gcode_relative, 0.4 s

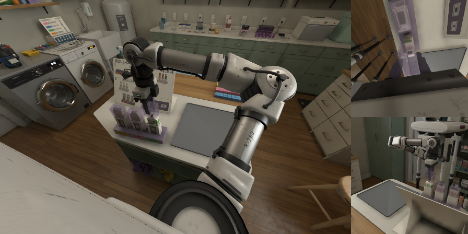R 551 264 216, 0 0 -100, 99 12 0, 37. Base. Camera 244 28 563, 63 24 -74, 36 -93 0

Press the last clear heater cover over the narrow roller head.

G91 G1 X-4.4 Y3.0 Z-36.1 A-3.4 B-5.2 C0.4 S26.2
